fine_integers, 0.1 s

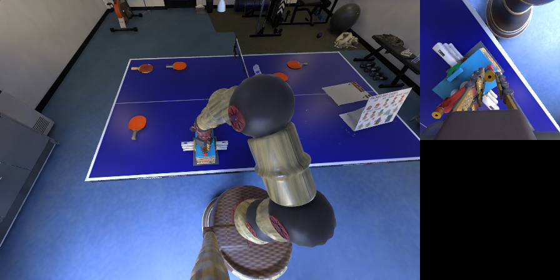R 431 201 234, 0 0 -100, -82 58 0, 25. Base. Head -3 60. Camera 42 191 1038, 49 -3 -87, -5 -100 0
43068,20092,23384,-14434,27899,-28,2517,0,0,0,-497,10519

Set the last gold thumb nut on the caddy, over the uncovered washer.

43077,20082,23417,-14432,27912,-27,3534,-13,-6,3,-499,10521
